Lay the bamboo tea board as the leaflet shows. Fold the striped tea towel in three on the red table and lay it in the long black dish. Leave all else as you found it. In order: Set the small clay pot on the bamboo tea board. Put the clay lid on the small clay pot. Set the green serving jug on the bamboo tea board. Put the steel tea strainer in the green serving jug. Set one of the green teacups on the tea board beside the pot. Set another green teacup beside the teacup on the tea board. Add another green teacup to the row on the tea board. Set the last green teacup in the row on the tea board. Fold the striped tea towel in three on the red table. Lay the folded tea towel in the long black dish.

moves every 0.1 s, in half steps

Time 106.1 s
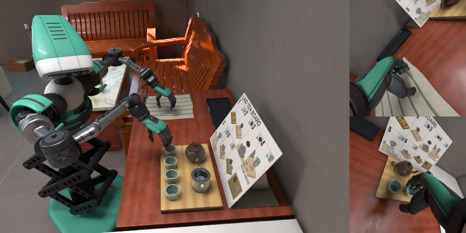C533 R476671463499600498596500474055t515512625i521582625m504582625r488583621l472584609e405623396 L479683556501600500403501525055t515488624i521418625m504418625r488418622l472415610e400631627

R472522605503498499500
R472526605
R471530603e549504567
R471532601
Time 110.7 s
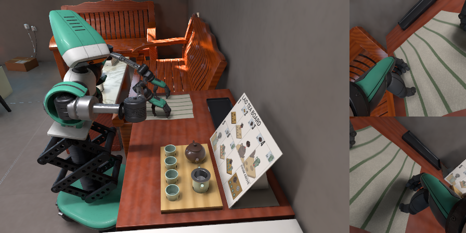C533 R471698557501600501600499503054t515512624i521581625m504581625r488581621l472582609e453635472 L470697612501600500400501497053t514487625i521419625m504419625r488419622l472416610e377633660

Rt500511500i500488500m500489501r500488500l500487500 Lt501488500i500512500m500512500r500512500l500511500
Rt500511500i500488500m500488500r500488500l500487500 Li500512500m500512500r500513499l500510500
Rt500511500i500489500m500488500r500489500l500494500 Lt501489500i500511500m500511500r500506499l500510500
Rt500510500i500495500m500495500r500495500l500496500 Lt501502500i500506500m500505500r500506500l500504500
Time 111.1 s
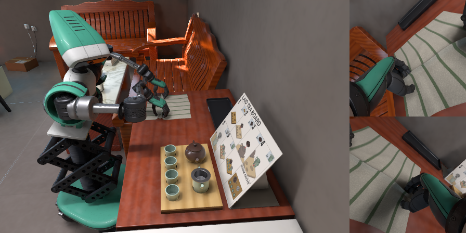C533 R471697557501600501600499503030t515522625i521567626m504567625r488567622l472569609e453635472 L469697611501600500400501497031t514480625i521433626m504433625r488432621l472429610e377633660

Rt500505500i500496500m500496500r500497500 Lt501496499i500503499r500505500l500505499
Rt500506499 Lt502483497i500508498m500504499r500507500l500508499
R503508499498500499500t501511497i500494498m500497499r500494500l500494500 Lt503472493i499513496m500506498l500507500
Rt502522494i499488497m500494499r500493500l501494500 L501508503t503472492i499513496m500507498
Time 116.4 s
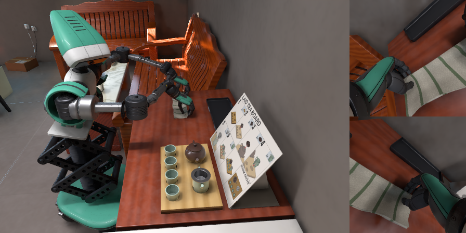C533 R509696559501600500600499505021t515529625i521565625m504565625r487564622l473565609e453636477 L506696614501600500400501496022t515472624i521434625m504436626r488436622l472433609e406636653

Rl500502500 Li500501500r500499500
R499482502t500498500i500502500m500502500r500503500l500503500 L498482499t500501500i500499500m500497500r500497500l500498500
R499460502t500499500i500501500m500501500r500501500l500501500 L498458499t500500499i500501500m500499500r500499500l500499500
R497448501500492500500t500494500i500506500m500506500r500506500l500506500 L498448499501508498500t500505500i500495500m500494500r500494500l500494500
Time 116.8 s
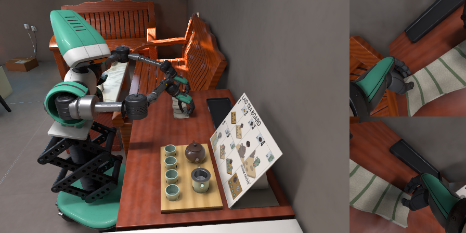C533 R509692559501600500600499505024t515528625i521566625m504566625r487566622l472568609e453635477 L506692614501600500400501496023t515472624i521434626m504434626r488434622l472432609e406635653

R494454499501482498500t500489500i500510500m500510500r500511500l500511500e502476481 L494458498500518500500t500511500i500490500m500490500r500490500l500489500
R490472502501472498500t500485500i500515500m500515500r500512500l501513500e500482474 L491472496500528500500t500516501i500484500m500485500r500485500l501487500
R489486504500464500500r500511500 L489486495500536500500t500512500
R488494503500460500500l500506500 L489496495500540500500l500494500
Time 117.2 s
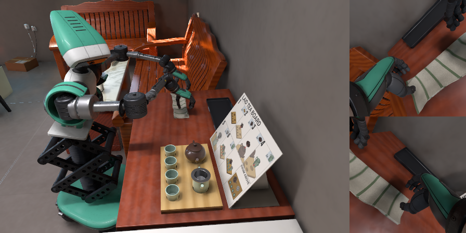C533 R507686560501600500597499523051t515514625i521580625m504580625r487579622l473581609e453631472 L504686613501600500401501514051t515486625i521420626m504420626r488420622l473419609e404634654

R488496503501458498500 L489498495500540500500
R488496503501460498500 L487496494500540500500r500499500
R488496503500460500500 L487496494500540500500l500499500
R488496503502460501500 L487498494500540500500
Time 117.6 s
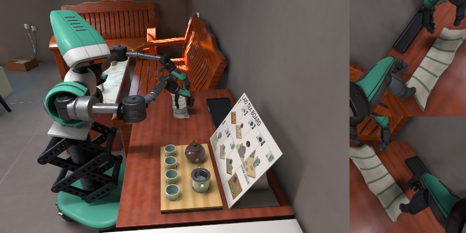C533 R504685560501600500586499550055t515512625i521582625m504582625r487582622l473584609e453632467 L502685612501600500409501542055t515488624i521418626m504418626r488418622l473416609e402634655

R490496502503460499500e498500480 L489498495500542500500e503496499
R488496503501460498500 L489496495499542502500
R488494503501460498500 L487494494499540502500
R488496503502460501500 L487498494500540500500
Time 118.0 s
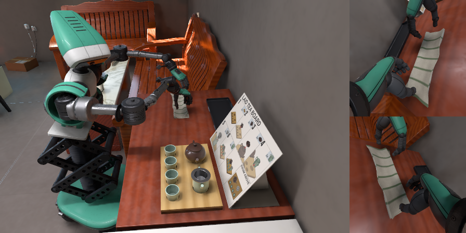C533 R502685561501600501568499573055t515512625i521582625m504582625r487582622l473584609e452633464 L499685611501600499425501566055t515488624i521418626m504418626r488418622l473415609e403634654

R490496502500460500500 L487498494500540500500
R489496504500460500500 L489496495500542500500
R488496503501460498500 L487498494500542500500
R488496503501460498500 L489498495500540500500
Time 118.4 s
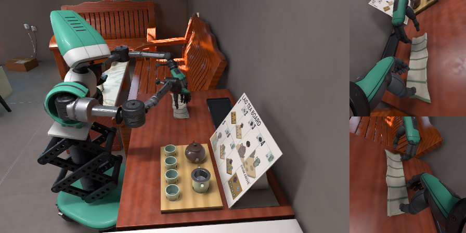C533 R499684562501600501544499590055t515512625i521582625m504582625r487582622l473584609e452636463 L497684610501600499448501585055t515488624i521418626m504418626r488418622l473415609e406635653

R488498502500464500500 L489496495500536500500
R490498502502470501500e500506509 L491496496499530502500
R492498503502478501500 L493498497499522502500
R495498502500486500500 L496498498500512500500
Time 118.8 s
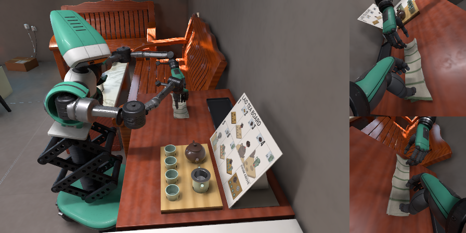C533 R497684563500600502524498597055t515512625i521582625m504582625r487582622l473584609e452638465 L495684609500600498467502595055t515488624i521418626m504418626r488418622l473415609e409636651

hold
hold
hold
hold
R515520500501496498500 L502522501502494501500
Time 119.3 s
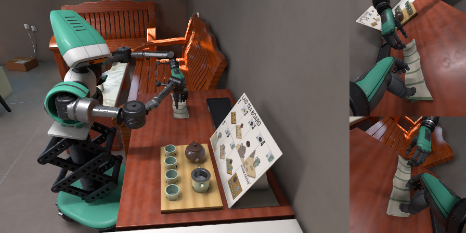C533 R497684563500600501521499598055t515512625i521582625m504582625r487582622l473584609e452638465 L495684609501600499469501595055t515488624i521418626m504418626r488418622l473415609e410636651

R528540501501490498500 L506546502502488501500
R525556502500490500500 L506560502500490500500
R516556503498494499500 L506556502500494500500
R506548501 L502542501e503506497
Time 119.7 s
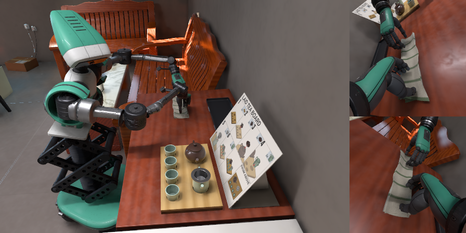C533 R502694563500600501515499599055t515512625i521582625m504582625r487582622l473584609e452644470 L496694609500600499463501593055t515488624i521418626m504418626r488418622l473416609e410639651

R501532498 L499530497
R498516499 L499514497
hold
hold
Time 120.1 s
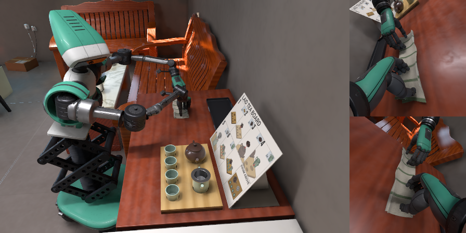C533 R501697563501600501515499599055t514512624i521582625m504582625r487582622l473584609e452645470 L496697609501600500463500593055t514489624i521419626m504419625r488418622l473416609e410639650

Rt502499500 Lt501499500m501499500
hold
R500506500t501502500r500497500l500497500 Lt501497500i500501500m500501500r500504500l500504500
R502508501t501511499i500495500m500498500r500495500l500494500 Lt501486499i500507499m500504499r500506500l500507500
R502510501t502521497i499490499m500495499 L500512500t502475496i500512498m500507499r500506500
R500510504t503531494i499485498m500492499 L501512498t503469494i500516498m500508499r500504500l500504500
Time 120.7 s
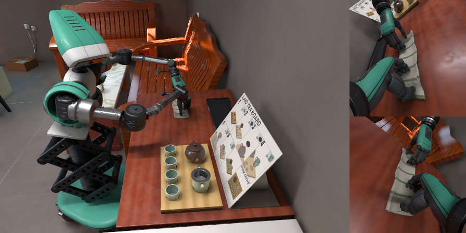C533 R502698563501600500515500599045t514519624i521577625m504580625r487578622l472579609e452646471 L496697609501600500463500593042t514480624i521424625m504422624r488423622l473422609e410639650

R501508507t503527493i500486497m500491498r500496500l500497500 L502512496t503474494i500514498m500509499r500505500l500505500
R503506508t502518495i500488498m500490499r500493500l500494500 L502510496i500512498m500509499r500508500l500507500
R502504505t501510497i500490498m500491499r500492500l500492500 L501508498t500493498i499512498m500508499r500508500l500508500
R500504504t500504500i500492499m500492500r500493500l500493500 L501508498t500499501i499509499m500506500r500507500l500507500
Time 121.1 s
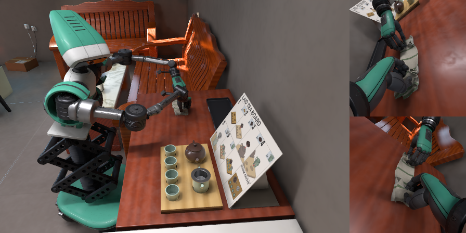C533 R502698565501600501515499599008t517545618i521565623m504571624r487571622l472573609e452646472 L497698607501600499463501593008t517456618i521434624m504433623r488431622l472429609e411640650

R500504504t500504500i500492499m500493500r500494500l500494500 L501508498t500498500i500509499m500505500r500506500l500506500
R502504505t500502500i500494499r500495500l500495500 L501508498t500500501i500507499r500505500l500505500
R502506505t500506498i500492498m500494499r500495500l500495500 L501508498t500494498i500509498m500505499r500505500l500504500
R502506505t500505499i500493499r500496500l500496500 L502508496t500495499i500507499m500504500l500503500
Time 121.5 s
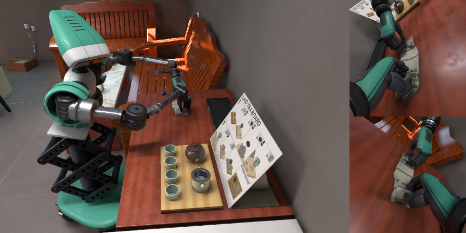C533 R502698566501600501515499599004t517545619i521562624m504566624r487564622l472566609e452646473 L497697606501600499463501593006t516458620i521438624m504437623r488437622l472436609e411640650

R501506507t501509497i499491498m500494499 L502508496t501489496i500510497m500506499r500503500l500503500
R501506507t501511495i499490497m500494498r500498500l500498500 L502508496t502487495i500510497r500503500
R501508507t501513495i499489497m500494499r500497500l500498500 L502510494t502485494i499511497m500506499r500503500l500502500
R502508505l500498500 L502508494l500502500
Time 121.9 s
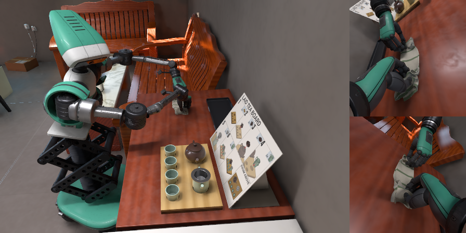C533 R502698567501600501515499599002t516545620i520561624m504562624r487561622l472563609e452646475 L497697605501600499463501593002t516458620i521441624m504440623r488440622l472439609e412640649

R503508508 L502508494t502485494i499511497m500505499r500503500l500502500
R503508508t502515494i500487496m501494499r500497500l500498500 L503510493t502484493i500512496m500505498r500503500l500503500
R501508507m501494498l500498500 L503510493t503483493m500506498
R501508507l500498500 L503510493i500513495r500503499l500502500
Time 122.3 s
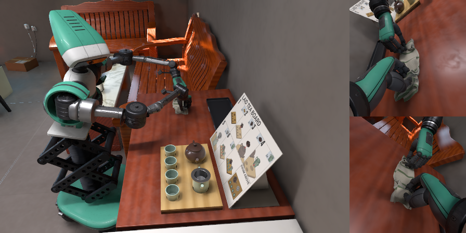C533 R502698568501600501515499599001t517545621i521561625m504561625r487559622l472561609e452646476 L498697604501600500463501593001t516458621i521442624m504442624r488443622l472442609e412640649

R501510507t501516493i500486495m500493498r500498499l500498500 L503510493
R501510507 L503510493t502482492
R501502507 L502504494l500501500
R502486505t501517492r500498500l501499500e504486502 L502488496
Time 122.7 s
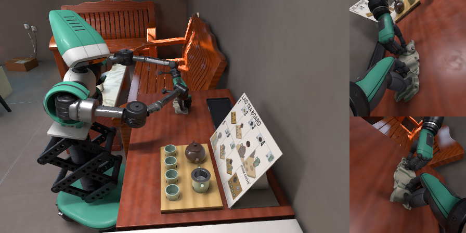C533 R503697570501600501515499599001t517545621i521561625m504560625r487558622l472559609e452646477 L498697603500600500463500593001t516458621i522441624m504442624r487444622l472443609e413640648

R501468503i499485495m500493497e505478498 L501468498
R500448500l500499500e504472495 L501448498t502482492m501506498r500502500
R497438501t501518492e503472497 L499438497i498514495
R498436499i499485494r500498500l500499500e503472499 L498438499l500501500
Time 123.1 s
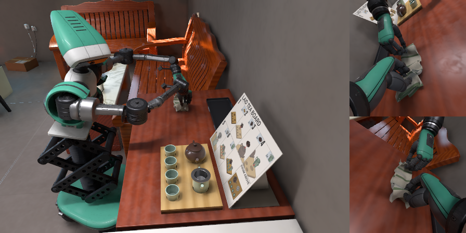C533 R503688570501600501515499599001t517545621i521560626m504560625r487556622l472558609e453641477 L499688603500600500463500593000t516457621i522441625m504443624r487445622l472444609e413637649

R498444499502498501500m500493497e503474499 L499446502t502481492
R500454500i499484494l500499500 L502454501i499515495m500506498r500502500
R500470500m501492497 L500468500
R500484500t501518491 Lt502480491i500516494m500507497l501501500
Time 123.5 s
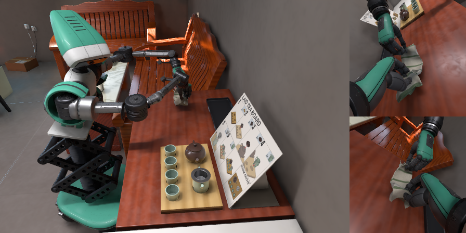C533 R503679570501600501514498599000t517545621i521561626m504560625r487555622l472557609e453636477 L499679603500600500463501593000t516457622i520441625m504443625r487446622l472444609e413635649

Li500516494m500508497r500503499l501502500
Rt501519491 L500500500
Lt502479490l500501500
Li499517494l500501500
Ri499483494r501499499l500499500
B502499500
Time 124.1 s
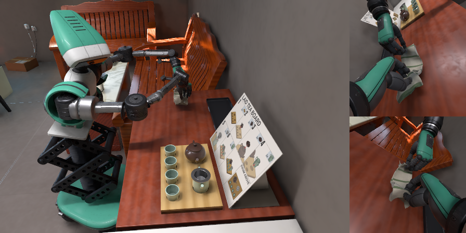C533 R503678570500600501514499599000t517545621i522561626m504560625r487555622l472556609e453636477 L499678603500600500463500593000t516458622i521442626m503444625r487447622l473447609e413635649

Lt502478490i499517493m501508497r501502499 B508497500
Rr500499500 Lt502477490l500501500 B515494500
B521491501
Lr500503500 B527489501
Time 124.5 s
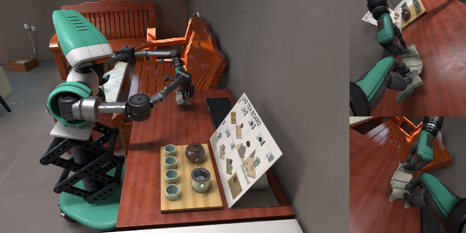C533 R508678568501600501514499599000t518545622i522561626m505560625r488555622l472556609e459636475 L504678601500600499463501593000t516458623i522442626m503444626r488447622l473448609e418635647

Lt502477489m501509496 B531488501
Li498518493 B533487500
L500500500 B533486501
B531487501
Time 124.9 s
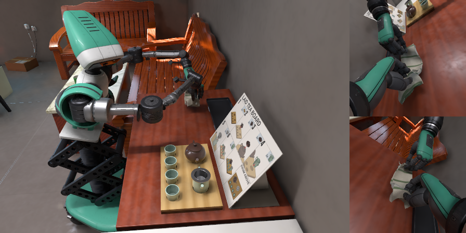C533 R522678564500600501514499599000t518545622i522561626m505560625r488555622l472556609e472636470 L517678597500600499463501593000t517458623i523442626m504444626r487449623l473448609e432635643

Ll500501500 B528488501
Lt501476489 B524490500
B518493500
B511496500
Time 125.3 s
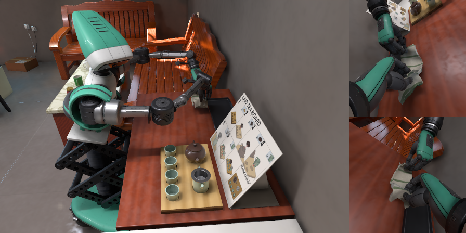C533 R532679560500600501514498599000t518545622i522561626m505560625r488555622l472556609e482636467 L528679593500600500463500593000t517458623i523442626m504444626r487449623l473449609e442635639

Lr500502499
hold
hold
hold
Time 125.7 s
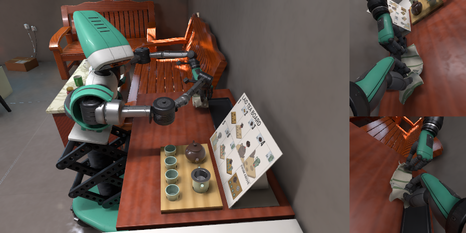C533 R533678560501600501514499599000t518545622i522561626m505560625r488555622l472556609e484636467 L528678593500600500463501593000t517458623i523442626m504444626r487449622l473449609e443634639

Lr501502499
hold
hold
hold
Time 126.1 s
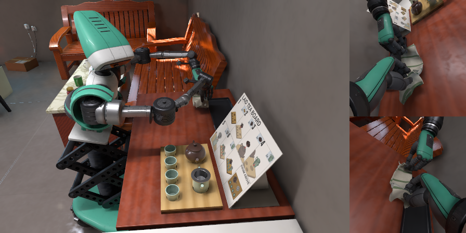C533 R533679560500600501514499599000t518545622i522561626m505560625r488555622l472556609e484636467 L529678593500600500463500593000t517458623i523442626m504444626r487449622l473449609e443635639

hold
R513502486501502494500 L515500485501502494500
R529502469499502487500 L531502470504502486500
R542504453500504480500 L544504454504502480500
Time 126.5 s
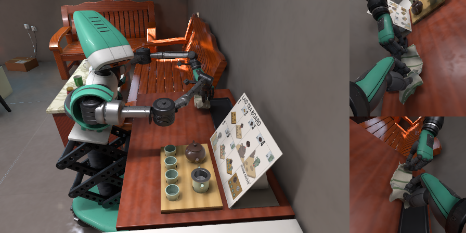C533 R536679557505600501515498599000t518545622i522561626m505560625r488555622l472556609e484636464 L532679590504600500464501593000t517458623i523442626m504444626r487449622l473449609e445635637

R548504445500506476500 L552504446505504478500
R551506442498506475500 L558504442506504476500
R554506441498506475500 L560504441505504474500
R553510442498506475500e493500460 L560508443505504474500
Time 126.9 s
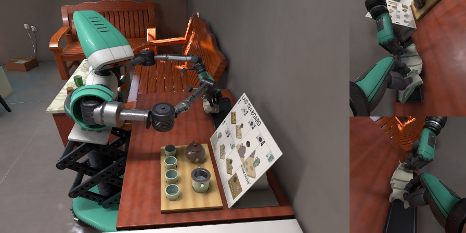C533 R547680546522598500518496598000t518545622i522561626m505560625r488555622l472556609e483637455 L544680579520598504466504594000t517458623i523442626m504444626r487449622l473449609e452636632

R552514446500506476500m500491496e494502465 L558512447504504476500
R547526462499504482500 L550522461504502480500
R540540478498502488500 L543536477502500486500
R534544493 L536544492
